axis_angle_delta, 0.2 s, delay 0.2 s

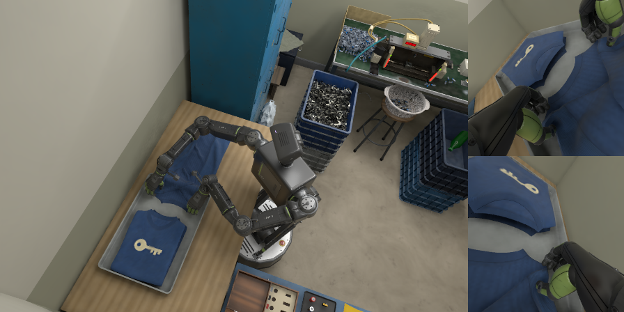R 575 -356 828, -3 -2 -100, 97 23 -3, 32, tips 15 23 124, 21 70 125, 4 70 125, -13 71 121, -27 72 109. L 439 -167 828, -4 -1 -100, -97 -23 4, 32, tips 15 -23 124, 21 -70 125, 4 -70 125, -13 -71 122, -28 -73 110. Base. Camera 767 463 2490, -35 -41 -84, -84 54 9

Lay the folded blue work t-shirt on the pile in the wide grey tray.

right position: -0.1 0.1 -0.5; rotation: 0.05 1.00 0.00 0.8; gripper: 3.2; thumb: 0.0 0.0 0.0; index: 0.0 0.0 0.0; middle: 0.0 0.0 0.0; ring: 0.0 0.0 0.0; little: 0.0 -0.1 0.0
left position: 0.0 0.0 -0.5; rotation: -0.44 0.89 -0.11 0.5; gripper: 3.2; thumb: 0.0 0.0 0.0; index: 0.0 0.0 0.0; middle: 0.0 -0.1 0.0; ring: 0.0 0.0 0.0; little: 0.0 0.0 0.0
base: 0.0 0.0 0.0
